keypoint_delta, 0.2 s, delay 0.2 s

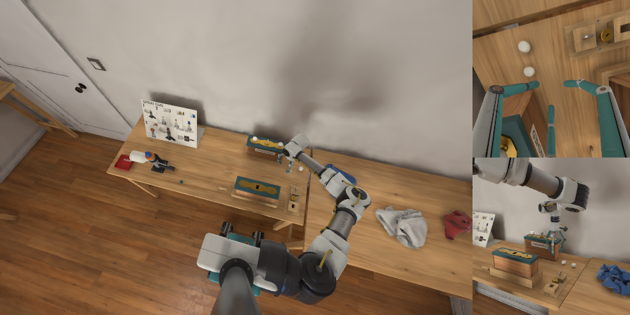R 329 1134 504, -1 100 -1, -85 -1 -52, 62, tips 0 -36 200, 32 19 200, -33 19 200. Base. Camera 1246, 0 89 45, 100 0 0

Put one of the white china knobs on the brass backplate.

R557554541467498527535500480t500502500i497498500m504498500
